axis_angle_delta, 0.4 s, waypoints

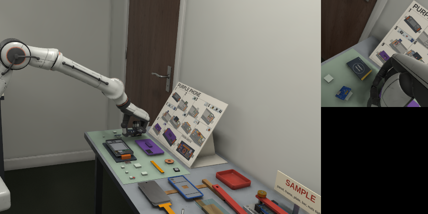R 757 -41 801, 1 7 -100, 100 -6 0, 0, tips 24 53 155, 26 80 156, 9 63 92, -14 60 82, -31 58 74. Base. Camera -102 -1286 1395, 61 75 -28, 79 -61 8

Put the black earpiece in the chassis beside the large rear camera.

position: -2.5 -2.4 1.2; rotation: 0.32 0.00 -0.95 1.9; thumb: 0.0 0.3 -0.2; index: 0.1 -0.3 -0.2; middle: 0.0 0.0 0.0; ring: 0.0 0.0 0.0; little: 0.0 0.0 0.0
base: 0.0 0.0 0.0
